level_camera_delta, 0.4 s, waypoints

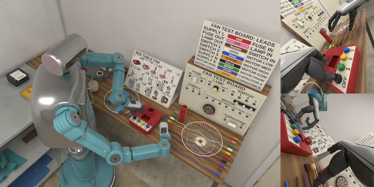R 191 1189 880, 30 70 64, -11 -65 76, 96, tips 15 -12 123, 21 106 124, 4 106 125. L 13 1207 998, 17 99 3, -96 17 -24, 19, tips 15 -23 124, 15 -71 126, 7 -43 74. Base. Camera 1281, 2 71 70, 100 -2 0

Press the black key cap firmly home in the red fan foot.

R500500500t500500500i500500500 L500511499500500500499t500501500i500500500m500501499
